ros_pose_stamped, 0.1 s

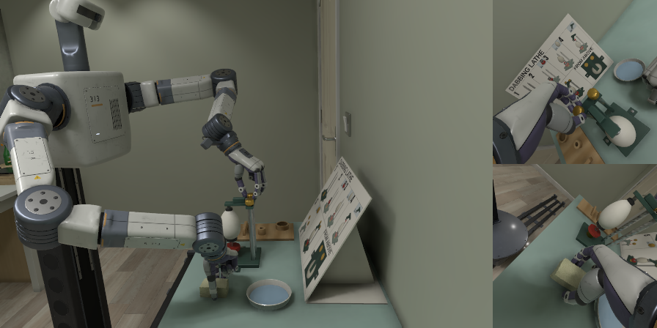R 508 -151 820, 0 0 -100, -18 98 0, 62, tips 15 8 124, 24 85 126, 6 85 125, -10 40 67, -22 39 60. L 548 64 1000, 0 1 -100, -99 13 0, 13, tips 24 -33 123, 25 -63 126, 5 -59 124, -9 -40 58, -21 -40 53. Base. Camera 853 -913 1340, -30 93 -24, 95 29 -6
right_pose: {position: {x: 0.5081, y: -0.1512, z: 0.8204}, orientation: {x: 0.090, y: -0.996, z: 0.001, w: 0.001}}
right_gripper: {position: 0.0618}
right_thumb: {thumb_x: 0.0150, thumb_y: 0.0084, thumb_z: 0.1245}
right_index: {index_x: 0.0237, index_y: 0.0850, index_z: 0.1257}
right_middle: {middle_x: 0.0064, middle_y: 0.0854, middle_z: 0.1251}
right_ring: {ring_x: -0.0101, ring_y: 0.0402, ring_z: 0.0666}
right_little: {little_x: -0.0216, little_y: 0.0391, little_z: 0.0600}
left_pose: {position: {x: 0.5480, y: 0.0643, z: 1.0003}, orientation: {x: -0.659, y: 0.752, z: 0.003, w: 0.002}}
left_gripper: {position: 0.0128}
left_thumb: {thumb_x: 0.0238, thumb_y: -0.0331, thumb_z: 0.1232}
left_index: {index_x: 0.0254, index_y: -0.0628, index_z: 0.1259}
left_middle: {middle_x: 0.0050, middle_y: -0.0589, middle_z: 0.1243}
left_ring: {ring_x: -0.0095, ring_y: -0.0403, ring_z: 0.0579}
left_little: {little_x: -0.0214, little_y: -0.0402, little_z: 0.0526}
base: {forward: 0.0000, left: 0.0000, turn_left: 0.000}

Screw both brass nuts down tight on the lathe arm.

right_pose: {position: {x: 0.5084, y: -0.1520, z: 0.8219}, orientation: {x: 0.090, y: -0.996, z: 0.001, w: 0.000}}
right_gripper: {position: 0.0619}
right_thumb: {thumb_x: 0.0152, thumb_y: 0.0082, thumb_z: 0.1245}
right_middle: {middle_x: 0.0064, middle_y: 0.0857, middle_z: 0.1252}
right_ring: {ring_x: -0.0102, ring_y: 0.0409, ring_z: 0.0660}
right_little: {little_x: -0.0211, little_y: 0.0390, little_z: 0.0605}
left_pose: {position: {x: 0.5485, y: 0.0631, z: 1.0019}, orientation: {x: -0.592, y: 0.806, z: -0.002, w: 0.001}}
left_gripper: {position: 0.0006}
left_thumb: {thumb_x: 0.0148, thumb_y: -0.0590, thumb_z: 0.1122}
left_index: {index_x: 0.0214, index_y: -0.0448, index_z: 0.1189}
left_middle: {middle_x: 0.0058, middle_y: -0.0480, middle_z: 0.1186}
left_ring: {ring_x: -0.0105, ring_y: -0.0410, ring_z: 0.0572}
left_little: {little_x: -0.0210, little_y: -0.0400, little_z: 0.0526}
